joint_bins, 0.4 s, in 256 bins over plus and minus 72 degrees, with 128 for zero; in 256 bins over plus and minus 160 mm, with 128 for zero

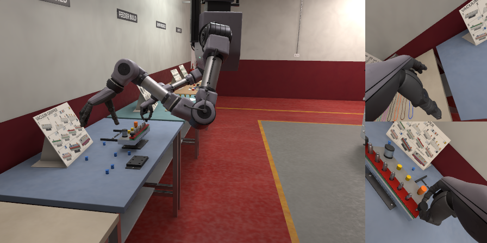R joints -31 54 103 39 -30 14, 357 -506 140, 0 -1 -100, 100 7 0, 10, tips 15 29 124, 22 63 125, 5 45 62, -12 43 55, -28 40 51. L joints 10 30 120 26 -90 14, 498 375 335, 0 0 -100, -100 0 0, 96, tips 15 12 123, 26 -105 124, 5 -106 125, -16 -106 122, -40 -102 103. Torso joints 689. Base. Camera 293 1498 615, -9 -97 -24, -100 9 1

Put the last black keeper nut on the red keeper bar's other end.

129 127 128 130 126 124 0 128 128 128 128 128 128 128 128 128 128 128 128 128 128 128 128 128 128 128 128 128 255 128 128 128 128 128 128 128 128 128 128 128 128 128 128 128 128 128 128 128
